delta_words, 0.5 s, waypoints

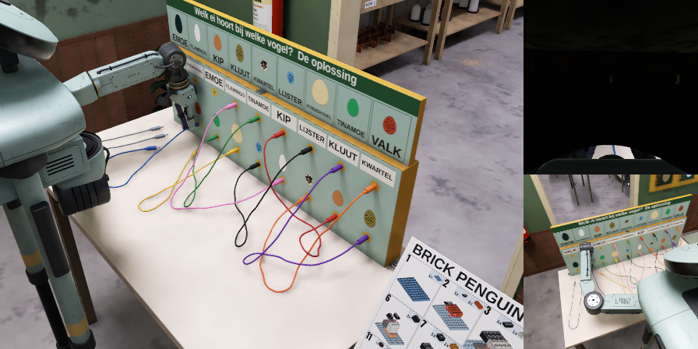R -239 850 1492, 12 99 10, 65 0 -76, 12. Base. Camera 922, 0 58 82, 100 0 0

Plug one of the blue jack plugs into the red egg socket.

R right 5 away 4 tipaway 1 tipright 1 close 12 B500500500
